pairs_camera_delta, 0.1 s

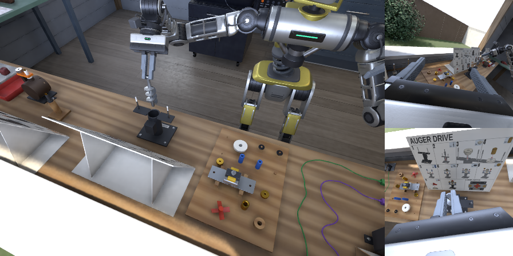R -143 -168 682, -10 98 15, -99 -11 9, 11. L 499 -98 538, -91 36 -20, -41 -76 50, 110. Base. Camera 716, 0 -64 -77

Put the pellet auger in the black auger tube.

R: position x=-4 y=+10 z=+21 rotation rx=+0.1 ry=+0.2 rz=+0.2 grip=-11 | L: position x=+0 y=+0 z=+0 | base forward=+0 left=+0 turn_left=+0.0
